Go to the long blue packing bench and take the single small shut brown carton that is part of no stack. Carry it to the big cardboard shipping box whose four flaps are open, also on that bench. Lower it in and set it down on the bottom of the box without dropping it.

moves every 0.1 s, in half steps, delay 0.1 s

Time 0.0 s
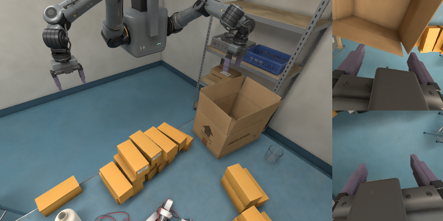C541 R397620426500600500423500437094e446523483 L593611472500600500423500437094e557551538

hold
B499498503
B495492511
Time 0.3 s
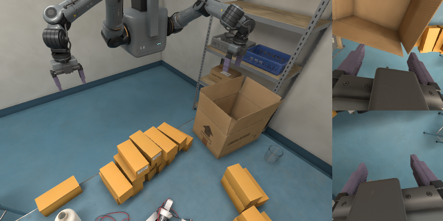C541 R397620426500600500423500437094e446523483 L593611472500600500423500436094e557551538

B490485521
B486477531
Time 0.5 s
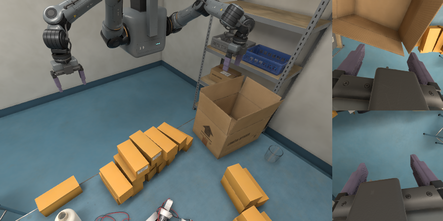C541 R398621424500600500424500435094e445523483 L593610474500600500424500435094e556551539

B482469541
B479463550
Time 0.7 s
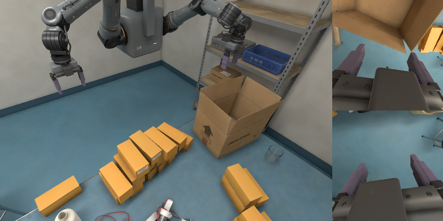C541 R400621420500600500428500431094e444523481 L591611480500600500428500431094e552551543

B476457557
B473452564
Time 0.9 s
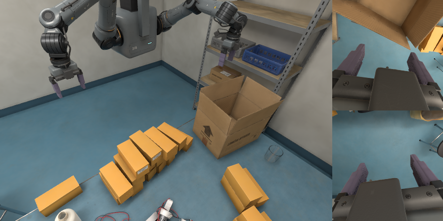C541 R402621413500600500434500425094e441523478 L588611489500600500434500425094e544551548

B471448570
B470445573
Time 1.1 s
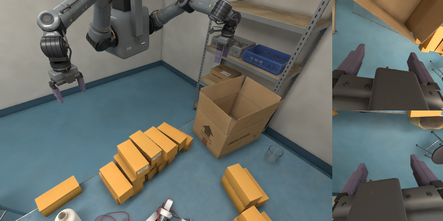C541 R406621405500600500442500419094e438523474 L583611500500600500442500419094e534551554

B469443576
B469442577
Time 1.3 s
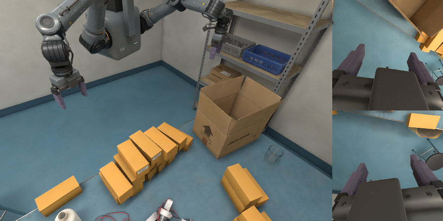C541 R411621397500600500451500413094e436523469 L576611512500600500452500412094e521551559

B469442577
B470444575
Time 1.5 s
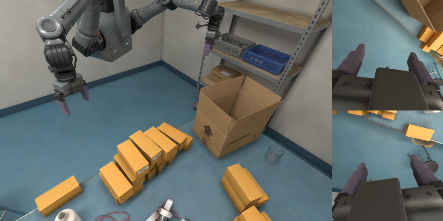C541 R418621389500600500462500407094e433523464 L568611523500600500463500407094e508551564

B471446572
B472450567
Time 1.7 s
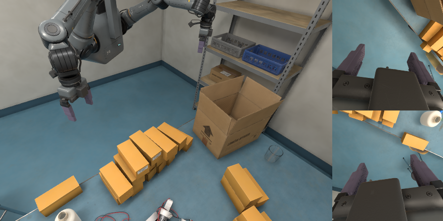C541 R425620382500600500473500404094e432523458 L558611532500600500474500404094e494551566

B474454562
B477459555
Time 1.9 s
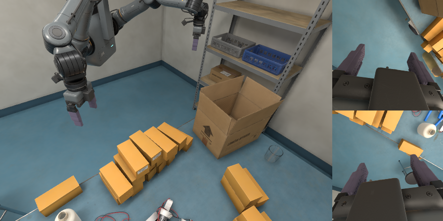C541 R432620376500600500483500401094e431523453 L549611540500600500484500401094e481551567

B481466547
B484473537
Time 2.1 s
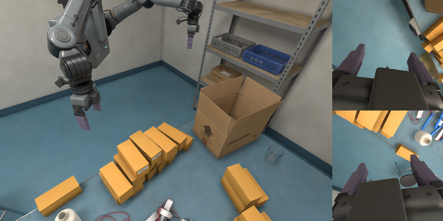C541 R438620373500600500492500400094e431523448 L541611545500600500492500400094e470551566

B488480528
B492487518
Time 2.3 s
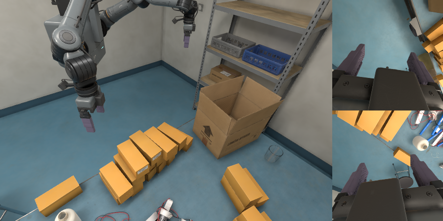C541 R442620371500600500497500400094e431523445 L536611548500600500497500400094e463551566

hold
hold
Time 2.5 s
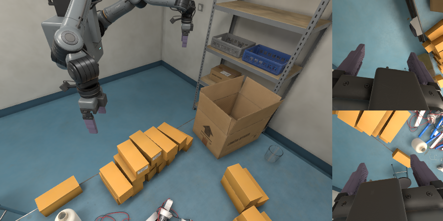C541 R444620370500600500499500400094e431523444 L534611549500600500499500400094e460551565

hold
hold
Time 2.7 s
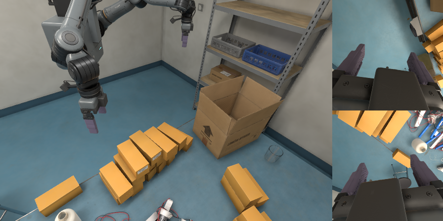C541 R444621370500600500499500400094e431523444 L534611550500600500499500400094e460551565

hold
hold
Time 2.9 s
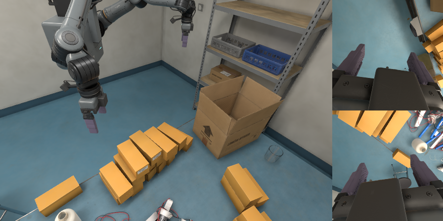C541 R444620370500600500499500400094e431523444 L534611550500600500499500400094e460551565

hold
R488516498500498500500
R476536495500494500500
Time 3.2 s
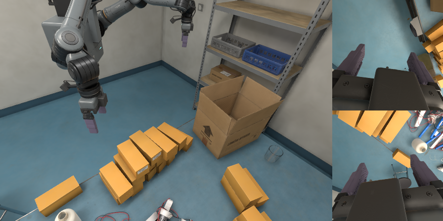C541 R444620370500600500499500400094e431523444 L534611550500600500499500400094e460551565

R460560492500488500500
R449576487500484500500
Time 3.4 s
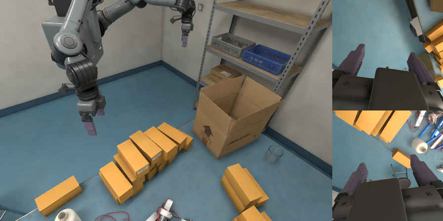C541 R441624369500600500501500400094e432524442 L534611550500600500499500400094e460551565

R444584485500482500500
R442586485500480500500
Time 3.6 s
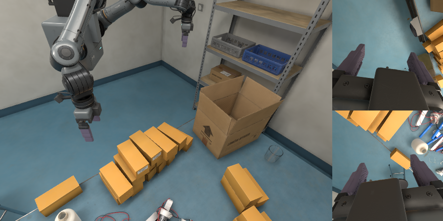C541 R436633368500600500507500400094e436527438 L534611550500600500499500400094e460551565

R442586485500478500500
R442584485498478499500
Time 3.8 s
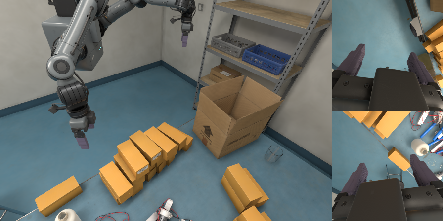C541 R429643366500600501515501401094e439531431 L534611550500600500499500400094e460551565

R442584485498478499500
R442584485499476502500e503550424
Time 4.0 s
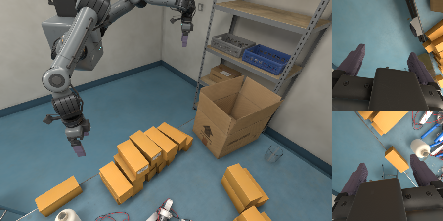C541 R423652365500600500524500403094e441536423 L534611550500600500499500400094e460551565

R443584481499474502500
R443584481498474499500
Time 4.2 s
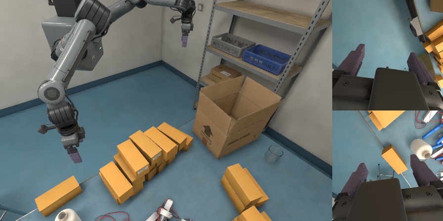C541 R416662363500600500533501405094e441542414 L534611550500600500499500400094e460551565

R441582480498476499500
R440582478500478500500
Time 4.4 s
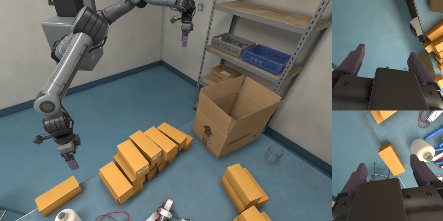C541 R410671361500600500542500409094e441549405 L534611550500600500499500400094e460551565

R441582476500478500500
R441580474498478499500
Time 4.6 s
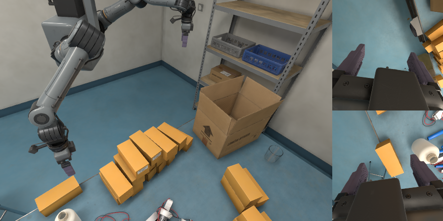C541 R403681358500600501550501413094e438557397 L534611550500600500499500400094e460551565

R442578472498478499500
R441576469500480500500
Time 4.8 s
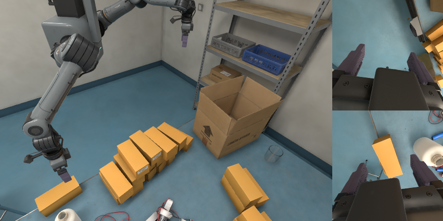C541 R396690355500600500558500418094e434565389 L534611550500600500499500400094e460551565

R444570468500484500500
R450562468498488499500
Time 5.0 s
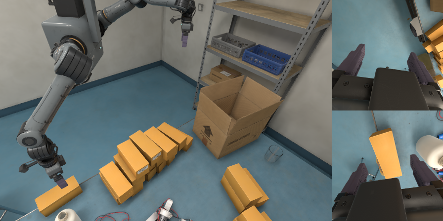C541 R390698352500600501564500423094e429572382 L534611550500600500499500400094e460551565

R465542474498492499500
R480524484499494502500
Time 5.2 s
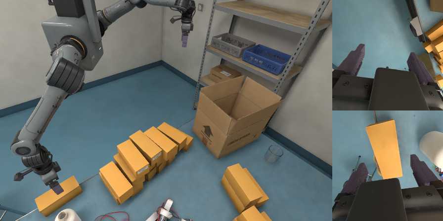C541 R384706348500600500568500426094e422579377 L534611550500600500499500400094e460551565

R490510492
hold
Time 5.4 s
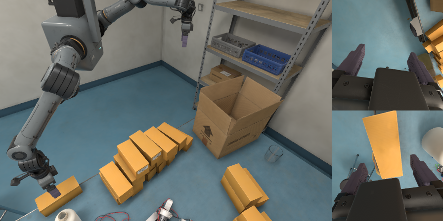C541 R381709346500600500570500428094e420581375 L534611550500600500499500400094e460551565

hold
hold
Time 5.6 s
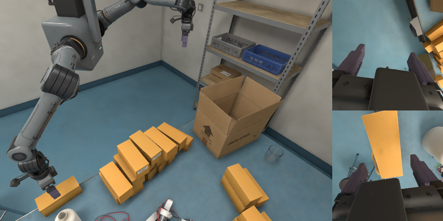C541 R381709346499600500570500428094e420581375 L534611550500600500499500400094e460551565

R504516501499500497500
R503538503
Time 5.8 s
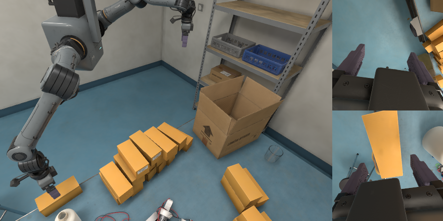C541 R381709346500600500570500428094e420581375 L534611550500600500499500400094e460551565

R500560504
R501574503500500500496
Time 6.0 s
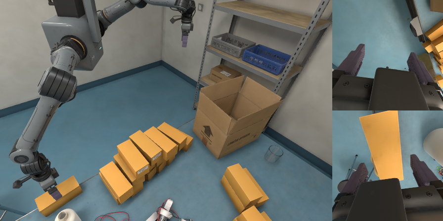C541 R381715346501600500570499428094e417583374 L534611550500600500499500400094e460551565

R502574501
R500564500
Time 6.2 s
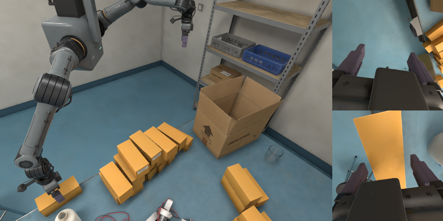C541 R382723346501600500570499428094e413588372 L534611550500600500499500400094e460551565

R500550500500500500496e449524487
R500538500e450516490
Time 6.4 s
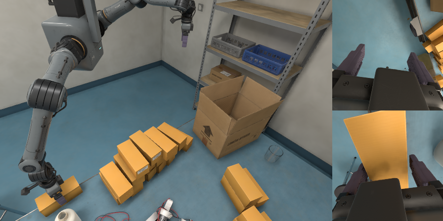C541 R382730346501600500570499428087e407592370 L534611550500600500499500400094e460551565

R501526498499500502496e464510493
R500516500
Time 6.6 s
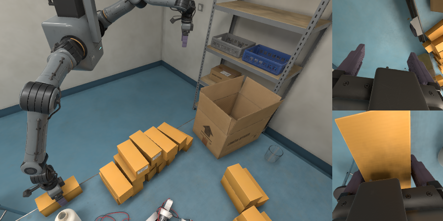C541 R382734346501600500570500428083e401594369 L534611550500600500499500400094e460551565

R502508501500500500496
hold
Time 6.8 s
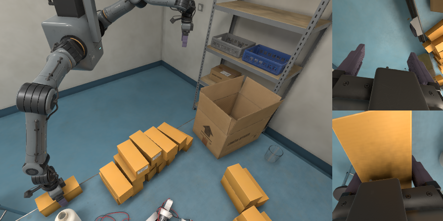C541 R382736346500600500570500428079e399595368 L534611550500600500499500400094e460551565

R500498500498500499496
hold
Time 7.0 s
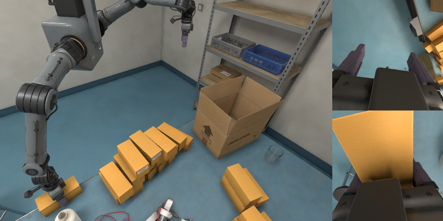C541 R382736346500600500570500428077e398595368 L534611550500600500499500400094e460551565

R500500500500500500496
hold
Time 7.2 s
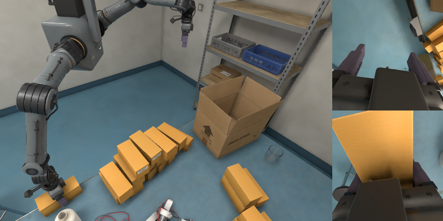C541 R382736346501600499570499428076e399595368 L534611550500600500499500400094e460551565

R500498500500500500496
R500484500e509486504
R500466500e518472504
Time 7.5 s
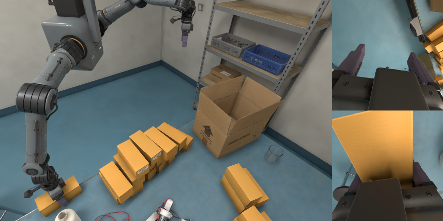C541 R382735346501600499570499428076e399595368 L534611550500600500499500400094e460551565

R501444498
R500424500
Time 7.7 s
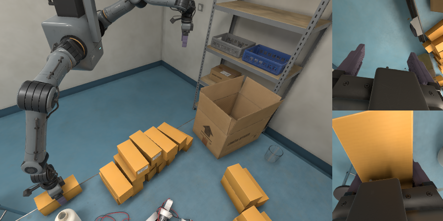C541 R382732346501600499570499428075e401592369 L534611550500600500499500400094e460551565

R500408500502506501506
R500398500502514501500
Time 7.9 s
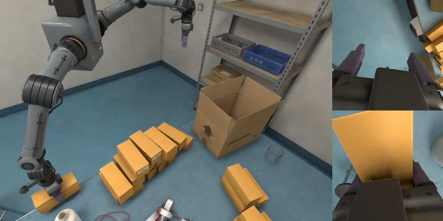C541 R382723346500600499570499428075e407586370 L534611550500600500499500400094e460551565

R500398500501524498500
R500402500501532498500
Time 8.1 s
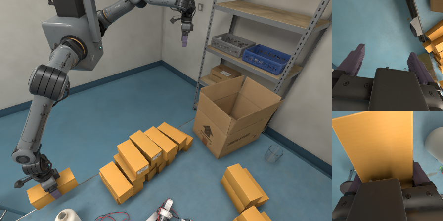C541 R382712346500600499566499425075e414579373 L534611550500600500499500400094e460551565

R500408500502536501500
R502416501502536501500
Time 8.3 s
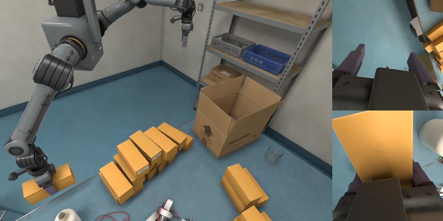C541 R382701346501600499556499417075e418572377 L534611550500600500499500400094e460551565

R502422501503536499500
R503424499503538499500
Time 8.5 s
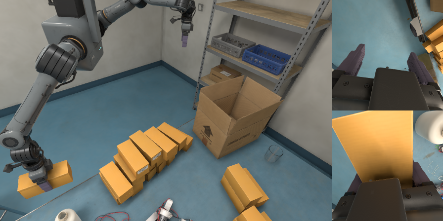C541 R382691346500600499544499410075e420566380 L534611550500600500499500400094e460551565

R503426497500538500500
R505428498500536500500
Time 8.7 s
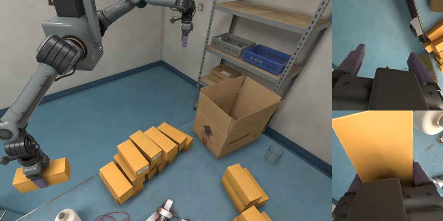C541 R382683346501600500531500405075e422560383 L534611550500600500499500400094e460551565

R505428498502536501500
R505426498502536501500
